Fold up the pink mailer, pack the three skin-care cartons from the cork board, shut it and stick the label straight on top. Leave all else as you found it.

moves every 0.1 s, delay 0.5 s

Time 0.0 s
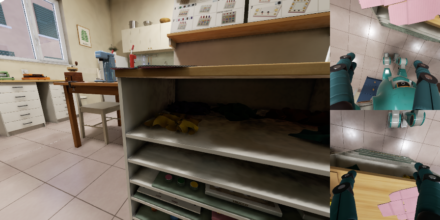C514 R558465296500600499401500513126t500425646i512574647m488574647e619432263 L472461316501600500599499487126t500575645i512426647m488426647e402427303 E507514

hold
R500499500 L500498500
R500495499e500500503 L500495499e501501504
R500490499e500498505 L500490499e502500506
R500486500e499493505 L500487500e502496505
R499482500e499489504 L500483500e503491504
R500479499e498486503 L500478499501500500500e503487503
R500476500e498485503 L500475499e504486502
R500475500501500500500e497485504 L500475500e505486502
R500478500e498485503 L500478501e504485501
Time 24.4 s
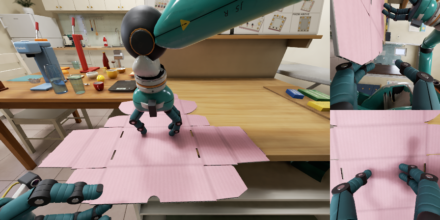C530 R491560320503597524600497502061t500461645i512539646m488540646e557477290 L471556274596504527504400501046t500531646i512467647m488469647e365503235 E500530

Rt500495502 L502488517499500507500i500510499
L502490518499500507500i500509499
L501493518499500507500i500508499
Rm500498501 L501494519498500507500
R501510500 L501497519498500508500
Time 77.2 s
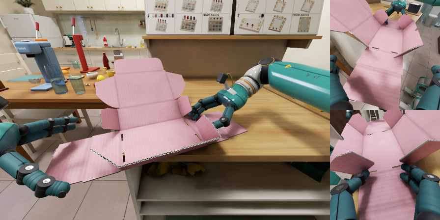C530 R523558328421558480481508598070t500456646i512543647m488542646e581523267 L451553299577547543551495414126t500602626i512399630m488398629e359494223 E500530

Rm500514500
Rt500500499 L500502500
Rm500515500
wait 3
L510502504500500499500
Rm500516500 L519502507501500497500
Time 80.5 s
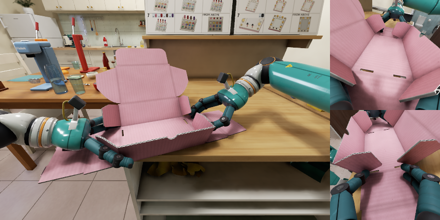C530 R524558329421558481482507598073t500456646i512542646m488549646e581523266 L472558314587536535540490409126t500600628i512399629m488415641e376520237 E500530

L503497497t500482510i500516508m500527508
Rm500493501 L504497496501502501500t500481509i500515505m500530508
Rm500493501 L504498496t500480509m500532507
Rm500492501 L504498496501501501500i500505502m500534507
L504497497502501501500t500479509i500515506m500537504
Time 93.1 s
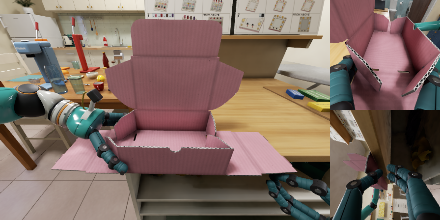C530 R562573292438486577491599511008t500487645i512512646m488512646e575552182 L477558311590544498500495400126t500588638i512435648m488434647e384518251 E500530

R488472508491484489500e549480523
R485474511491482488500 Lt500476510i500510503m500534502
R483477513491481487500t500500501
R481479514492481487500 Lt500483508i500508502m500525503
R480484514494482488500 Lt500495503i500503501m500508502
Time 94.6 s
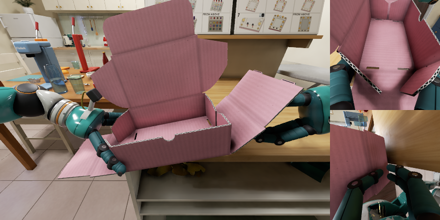C530 R541543304411542519541591491007t500488646i512512646m488512646e616527223 L477558311590544498500495400126t500592636i512431647m488432647e384518251 E500530

hold
Rt500497501 L502502501500499500500t500484508i500512504
Lt500485507i500508503m500511503
R500500501 Lt500486507m500508502
R505500501 Lt500486506i500507502m500507502
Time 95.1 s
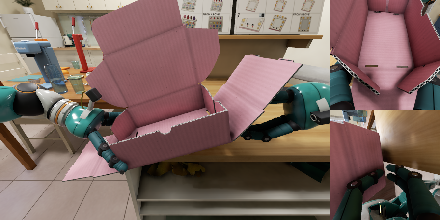C530 R536542305411542515542591492007t500488645i512512646m488512646e614528227 L477558311590544497499495400126t500586640i512428646m488430646e384518251 E500530

R511501500 Lt500487506i500507502
R516502500500501500500 Lm500507502
R519503499500502500500 Lm500507502
R521505499500502501500
R523507499501502502500 Li500506502
R524508500501502502500t500501500 Lm500507502
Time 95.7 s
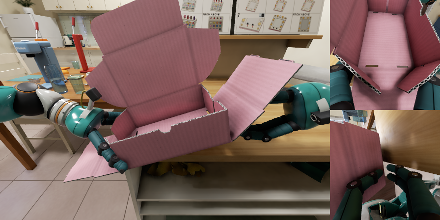C530 R537542305411542515542591492008t500487646i512512646m488512646e615528227 L477558311590544497499495400126t500586640i512430646m488431646e384518251 E500530

R524509500500503502500
R524510499500503502500
R524511499501502502500 Lm500507502
R524511500501502501500 L500500500
R524509499500502500500 Li500506502
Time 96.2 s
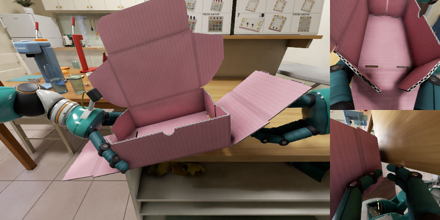C530 R547544305411541518540591492010t500485646i512512646m488512646e617527222 L477558311590544498500495400126t500586640i512430646m488430646e384518251 E500530

R526506499499502499500
R527503499499502498500
R529497500499502496500 Li500506502
R527493500498501494500
R517494499
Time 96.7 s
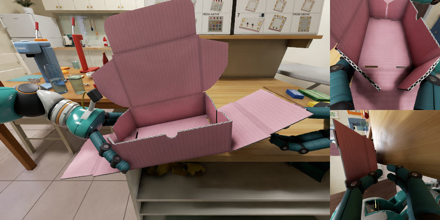C530 R560549304410537523536593491009t500486646i512512646m488512646e618528217 L477558311590544498500495400126t500585640i512429646m488430646e384518251 E500530

hold
hold
hold
hold
hold
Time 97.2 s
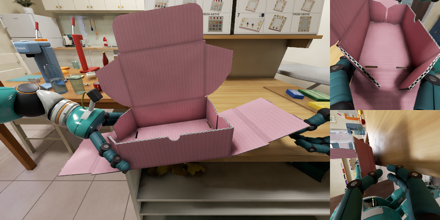C530 R575550304413543525541590488009t500486646i512512646m488512646e622523215 L477558311590544498500495400126t500584641i512429646m488429646e384518251 E500530

R490485504501500496500
R478470508503500490500e508487507
R465462509505500481500e512476514
R456464508505500475500
R446472505506500472500
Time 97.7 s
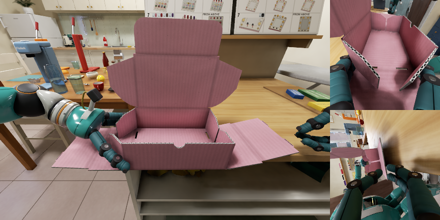C530 R576549304414544525542590488009t500486646i512512646m488512646e623522215 L477558311590544498500495400126t500584641i512429646m488429646e384518251 E500530

R439485501506499471500e495475552
R437490499505499471500e478487566
R437492500505499471500e460492578
R437497501505499471500e442494583
R437503501504498472500e427495579
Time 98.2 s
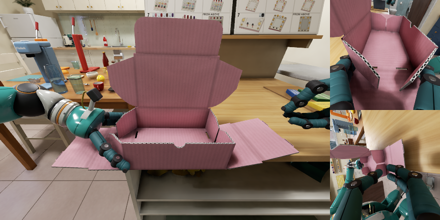C530 R562535307427563527563577493009t500486646i512512646m488512646e627512221 L477558311590544498500495400126t500584641i512429646m488429646e384518251 E500530

R438509501503498478500
R442516502502499486500
R453531505501500494500
R466542509
R482541510500500500500
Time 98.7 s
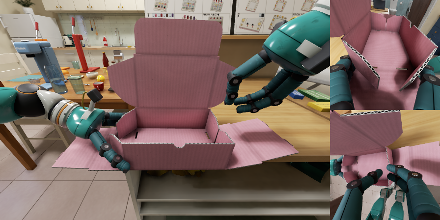C530 R530532307469589533594533500009t500486646i512512646m488512646e612504258 L477558311590544498500495400126t500583641i512429646m488429646e384518251 E500530

R493533509
R498523505
R500516502
R500513500
R501513500
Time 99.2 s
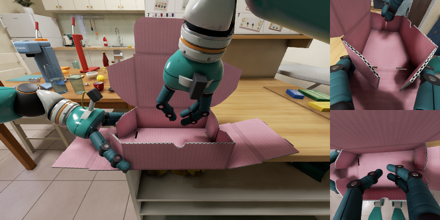C530 R505542309490593536599510502009t500486646i512512646m488512646e581507277 L477558311590544498500495400126t500583641i512429646m488429646e384518251 E500530

R500513500
R500512500
R500510499
R500509499t500501500m500503503
Rm500504504 Li500507503
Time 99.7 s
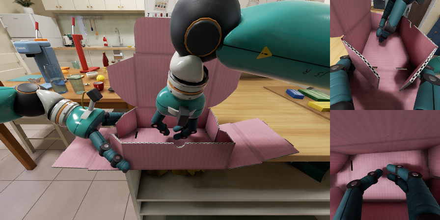C530 R501556313490593536599510502009t500486646i512512646m488512646e579512275 L477558311590544498500495400126t500583641i512429646m488429646e384518251 E500530

Rm500505504 Lm500509503
Rm500506505 Lt500493504i500506502m500507502
R498509499m500507505 Lt500498501i500502500m500502501
R498510499m500508506 L501498501t500501500i500499500m500499500
R499509499m500508506 L504497500499499499500t500502499i500498500m500498500
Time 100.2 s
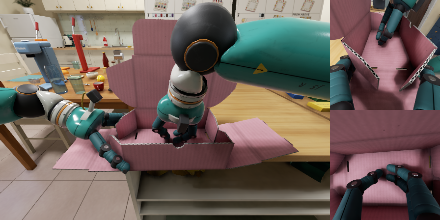C530 R502559313490593536599510502007t500486646i512512646m488509644e579513274 L477558311590544498500496400126t500583641i512429646m488428646e384518251 E500530

Rm500509506 L507495500499497499500t500503498i500497500m500497500
Rm500510506 L508495499499496499500t500501499
L508495499500497499500
Rm500511506 L509495499500497498500t500498501i500503502
Rm500512506 L510495499500497498500t500497501i500505503
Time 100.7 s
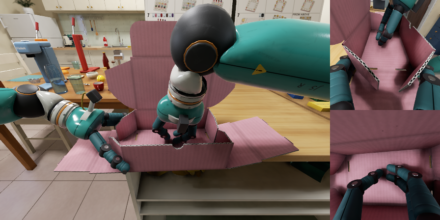C530 R501560313490593536599510502006t500487646i512512646m488509644e579513274 L477558311590544498500496400126t500584641i512428646m488427646e384518251 E500530

L509495499t500482509i500507503m500503501
Rm500512506 Li500509503
Rm500511506 Li500510504m500504502
Rm500511506 Lt500489505m500505502
hold
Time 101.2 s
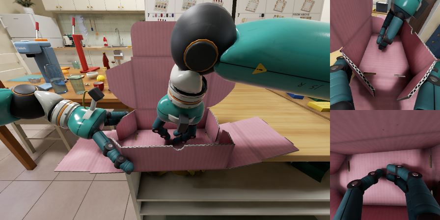C530 R502559313490593536599510502006t500487646i512512646m488509645e579513274 L480556311591542503505495400126t500590637i512421644m488423645e384519250 E500530

hold
hold
L503500501
L501502500t500492505i500510504m500506503
L501502500
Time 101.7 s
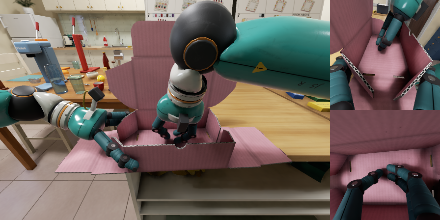C530 R501559313490593536599510502008t500487646i512512646m488512646e579513275 L481556310591541503506494400126t500583641i512421644m488422644e384519249 E500530

L501502500
hold
Lm500508503
hold
hold
R500501500
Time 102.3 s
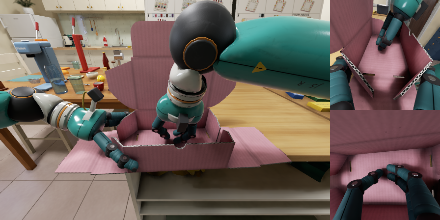C530 R501559313490593536599510502008t500487646i512512646m488512647e579513275 L480556310592540503506494400126t500583641i512421644m488422644e383519249 E500530

R500490499t500496500i500504500m500515505
R500478497t500488499i500512500m500524502 L501502500
R499466493501499501500t500484500i500516500m500518498e500490505
R498459490501498501500m500505496 Li500508504m500507503
R497455488500495502500t500493500m500497496 L499502499500501500500i500509504m500508503
R494453488502485506500 L498502500t500491504i500511504m500509503
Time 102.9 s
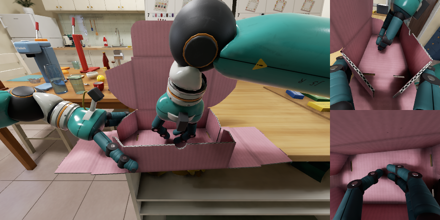C530 R501558312490593535599510502009t500487646i512512646m488515649e579513275 L481556310591540503506494400126t500584641i512422644m488423645e383519249 E500530

R490455489504475511500m500497499 L498502500500501500500t500490504i500512504m500509503
R482459493507470513500 L498502499500502500500
R474464498510470513500 Lt500488505m500509503
R466472507512471513500 L498501500500502500500t500487506i500510504m500510504
R462480513514473514500 Li500511504m500511504
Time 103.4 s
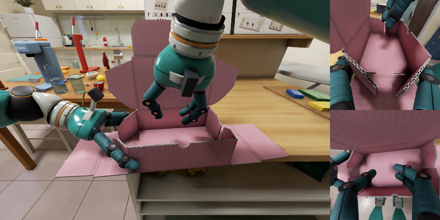C530 R500537308485592536599513509040t500471646i512527647m488530647e579506278 L480556310591541503505495400126t500583642i512423645m488425646e383519249 E500530

R467487513513479512500e493512497 Lt500486506i500512504m500512504
R477492510510486509500
R487496506506493505500 Lt500484507i500513504m500513504
Lt500483507m500514504
hold
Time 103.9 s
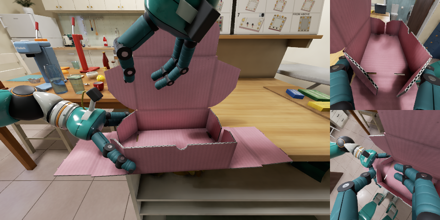C530 R486517307446578532575527561040t500471646i512528647m488528647e586500278 L480556310591541500503495400126t500583641i512426646m488426646e383519249 E500530

Lt500481507i500514504m500515504
Lt500480508i500514505m500516505
hold
R502500503500498500500 Lt500478508i500516505m500518505
R504499508499495500500
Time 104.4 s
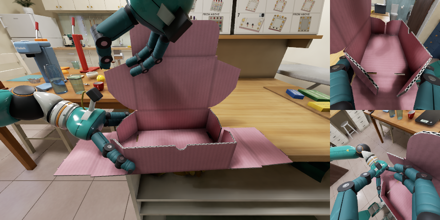C530 R477514311432567531559525577040t500471646i512528647m488528647e583504277 L479556310591541500503495400126t500583641i512427646m488427647e384519249 E500530

R504497516499495500500 Lt500477508i500519505m500520505
R500496524500497500500 Lt500476508m500521505
R498498528
R498502529 Lt500474509i500519505m500522505
R499505528
R499507525 Lt500472509i500521505m500523505
R499508521 Lt500471509m500524505
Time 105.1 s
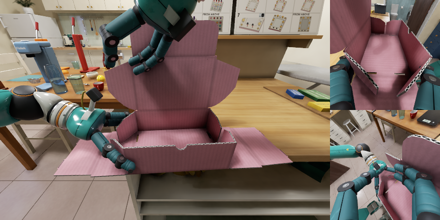C530 R478513314431567527555526579040t500471646i512528646m488528647e584502278 L479556310591541500503495400126t500583641i512428646m488428647e384519249 E500530

R499507517i500502501 L500502499
R500501500i500503501
R501492472
R512491460501498500500t500503500i500498500m500498500
R528498470502495501500t500506499i500495499m500495499
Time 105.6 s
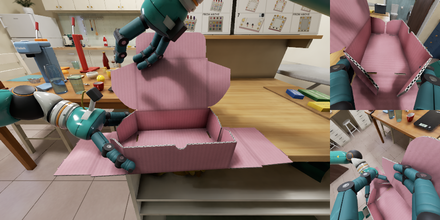C530 R477514329430567526555526580039t500471646i512526646m488528647e580500280 L479556310591540500503495400126t500583641i512429647m488428647e384519249 E500530

R544506479502491502500t500510497i500491498m500492498
R554510480503489503500t500499500i500500499m500499500 Lt500472509i500522506m500525506
R560510480504488503500t500497501i500502501e552511459
R562511482504488503500i500504501
R563514488505488503500
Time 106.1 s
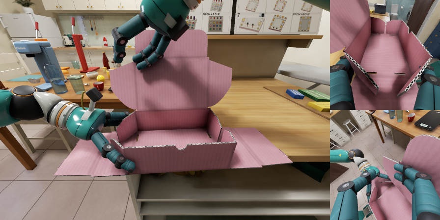C530 R478513325430567527554525580040t500471646i512528647m488528647e584500279 L479556310591540500502495400126t500582641i512429646m488428647e384519249 E500530

R563515494505488504500t500499500m500501500
R562520499505488504500
R557528502505489504500
R547540503506489505500
R532553503506489505500
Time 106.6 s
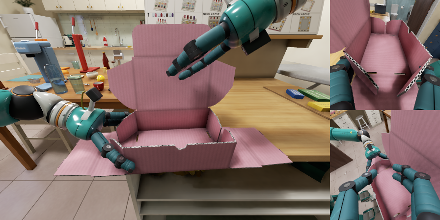C530 R507517312423562517537521590034t500474645i512525647m488525646e609505260 L479556310591540500503495400126t500582641i512429646m488428647e384519249 E500530

R520554502506490505500
R511544502505493503500 Lt500473509m500526506
R506528502503496502500
R502512501
R500503500
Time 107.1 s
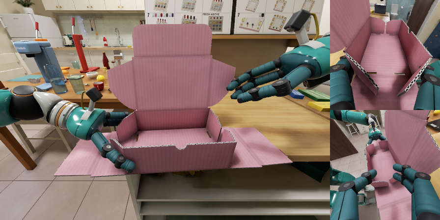C530 R538530311416554507516512598036t500473645i512526647m488526646e621510241 L479556310591540500503495400126t500582641i512429647m488428647e384519249 E500530

hold
hold
R494505500
R489509499500502499500
R486511498500503500500
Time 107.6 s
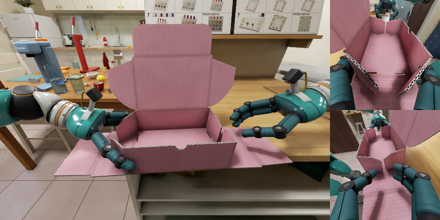C530 R544549311412548501505506600036t500473645i512526647m488526646e615520239 L479556310591540501503495400126t500582641i512429647m488428647e384519249 E500530

R487510498500503500500
R487509499
R487505499
R489503500
R489501500 Lt500474509m500526506
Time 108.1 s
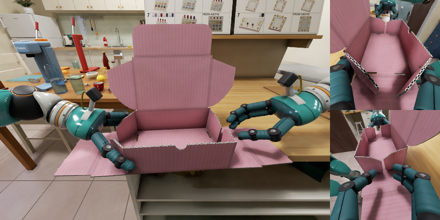C530 R542551311413549502506506600036t500473645i512526647m488526646e615521239 L479556310591540501503495400126t500583641i512429647m488428647e384519249 E500530

R489501500
R489500500
Rt500497502
R495498500
R507489501
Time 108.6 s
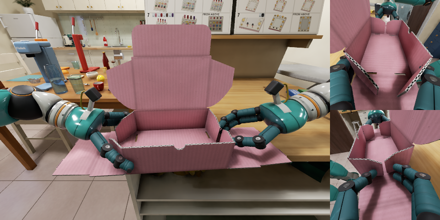C530 R536555310413549504508506599035t500474645i512526647m488526646e613524238 L479556310591541501503495400126t500583641i512429647m488428647e383519249 E500530

R518480500t500501501i500496500m500496500
R521481496t500512500i500488500m500488500
R518488490i500488500
R516490485t500504500i500498500m500498500
R517488483t500508497i500494498m500494498 L501501500
